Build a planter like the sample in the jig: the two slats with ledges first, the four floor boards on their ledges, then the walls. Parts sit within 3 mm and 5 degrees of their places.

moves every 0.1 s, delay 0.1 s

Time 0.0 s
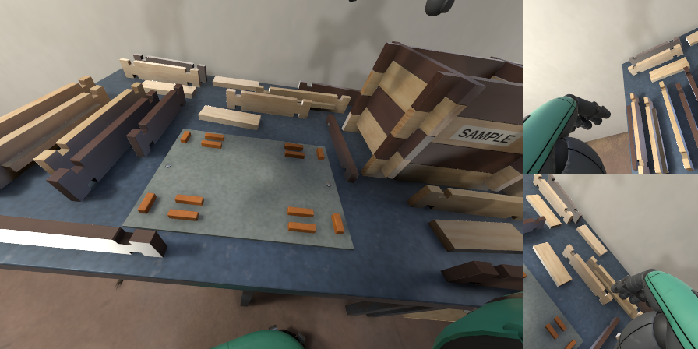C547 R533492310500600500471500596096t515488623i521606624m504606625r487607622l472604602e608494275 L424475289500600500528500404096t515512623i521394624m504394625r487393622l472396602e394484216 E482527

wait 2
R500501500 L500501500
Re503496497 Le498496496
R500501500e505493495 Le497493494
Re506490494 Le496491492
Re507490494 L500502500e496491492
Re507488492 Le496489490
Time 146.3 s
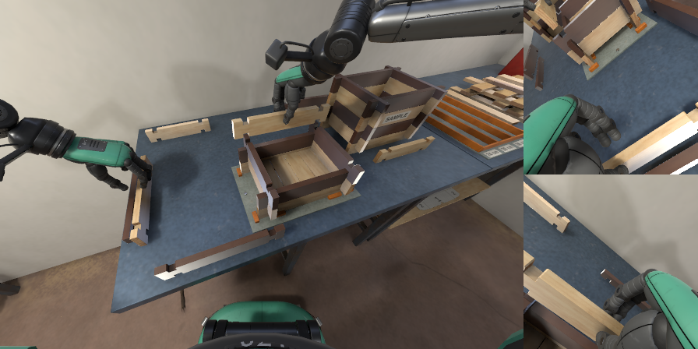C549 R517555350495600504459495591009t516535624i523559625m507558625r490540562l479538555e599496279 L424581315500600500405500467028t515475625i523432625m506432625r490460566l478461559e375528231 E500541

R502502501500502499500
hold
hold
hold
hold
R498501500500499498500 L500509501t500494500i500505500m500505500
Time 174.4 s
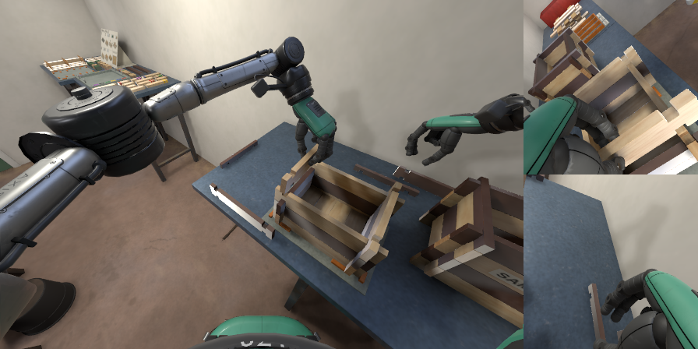C545 R609569341499600500480499598027t515526624i523568626m506568625r490540565l479539559e632528235 L533568334501600499425502566009t515464624i523441625m506441625r490460561l480462555e453528300 E500541

R561530511498534499500 L500505500
R564530511498536499500
R564531510498536500500
R559530510498533500500
R553530509498530500500
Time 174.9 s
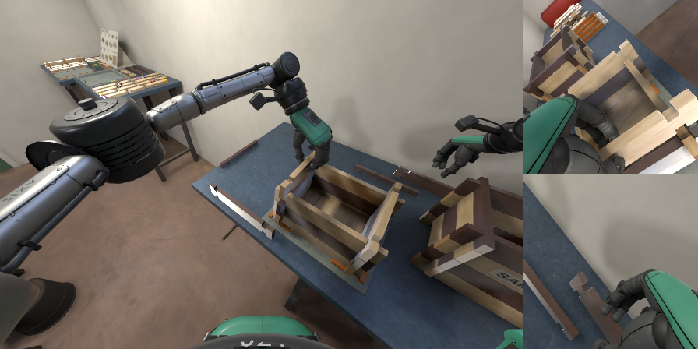C545 R641586346497600496540505592027t515526624i523568626m506568625r490540565l479539559e631528241 L532572334502600498425503566009t515464624i523441625m506441625r490460561l480462555e452530300 E500541

R539530507499522499500
R524528504500514499500
R511517502
R503505501500502499500
hold
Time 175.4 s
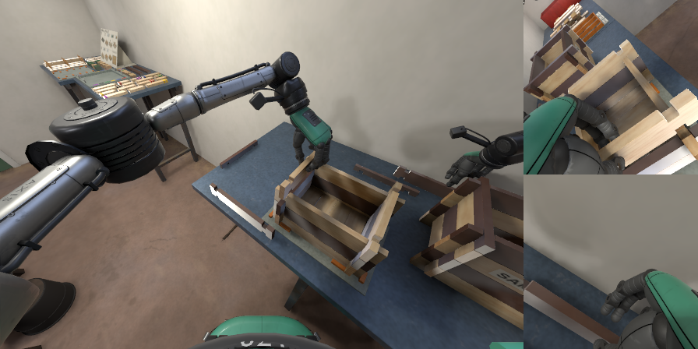C545 R659601349494600495568507573027t515526624i523568626m506568625r490540565l479539559e627528253 L532572334502600498425503566009t515464624i523441625m506441625r490460561l480462555e452530300 E500541

R500499500
hold
R500502500t500502500i500497500m500498500
R498510502500500501500t500504500i500495500m500495500 L499500501
R496518504t500504500i500495500 L498501502
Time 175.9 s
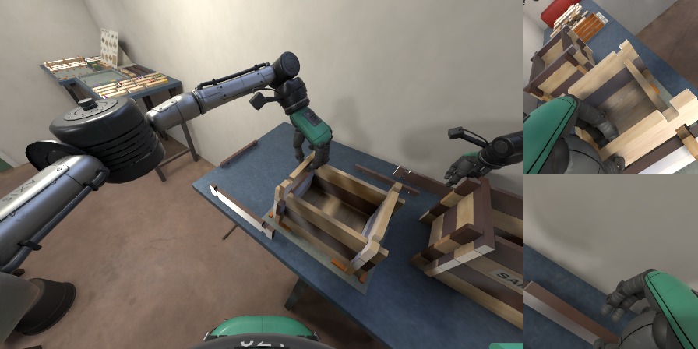C545 R659602350495600495568507573025t515527624i523566626m506567625r490540565l479539559e627528253 L532572334502600498425503566009t515464624i523441625m506441625r490460561l480462555e452530300 E500541

R497518503500500501500t500504500i500494500m500495500e496501510 L498503503
R499514501t500503500i500494500m500495500 L499505502
R500507500t500503500i500494500m500495500 L499508500
R500504500t500503500m500495500 L500511499
Rt500501500i500498499m501500500 L500511500
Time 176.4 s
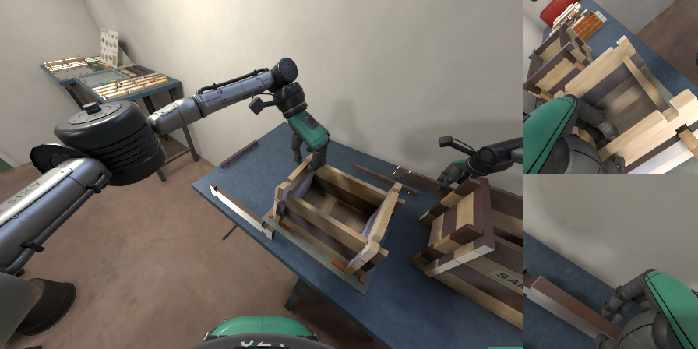C545 R658609351493600495568508572013t515531624i524558626m506559625r490540565l479539559e626529257 L532575335502600498425503566009t515464624i523441625m506441625r490460561l480462555e453532300 E500541

Rt501509497i499495498m500497498r500501499l500500499 L500510500
Rt502517494i499492496m500494496r500500497l500500497 L500509500
R500500499t502522492i498489496m499491495l501500497 L500507500
Rr500500497 L499504500
Ri498489496m499491496r500500497l501501498
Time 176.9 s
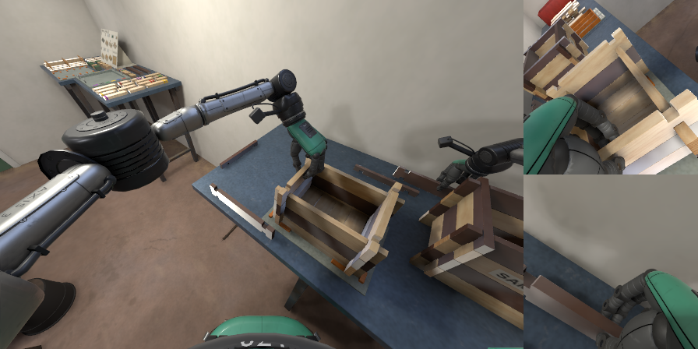C545 R658609351493600495568508572009t515534624i524557625m506558624r490540563l479539556e626529257 L532580335502600498425503566008t515464624i523441625m506441625r490460561l480462555e453534300 E500541

Rl501501498 L500500499
Rr500500497l500500498
Rl501498499
Rl501498500
hold
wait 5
